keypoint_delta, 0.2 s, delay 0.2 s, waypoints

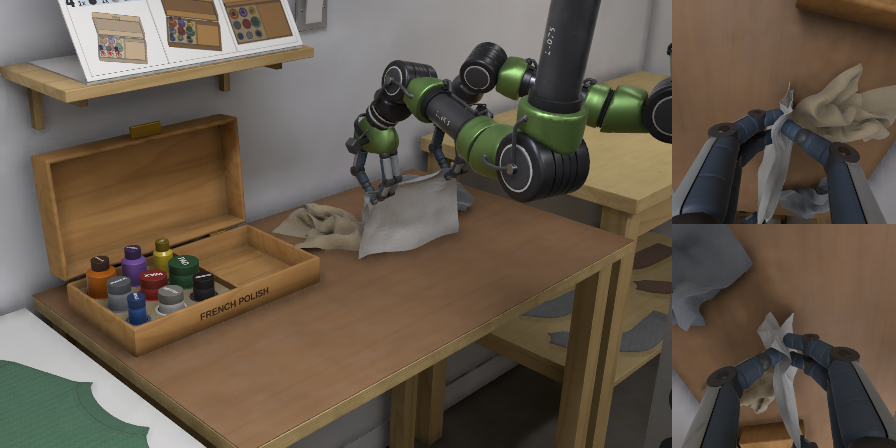R 234 576 1645, 0 100 0, 62 0 -79, 0, tips 0 -7 142, 12 8 144, -12 9 144. L 78 577 1512, 0 100 0, -75 0 66, 0, tips 0 5 141, 12 -9 144, -12 -8 144. Base. Camera 1527, 0 39 92, 100 -1 0

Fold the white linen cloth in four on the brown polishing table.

R500509500499500501499500502t500520488i500484492m500482491 L499509500500500501500500500t500481489i500518491m500518491 B500501500
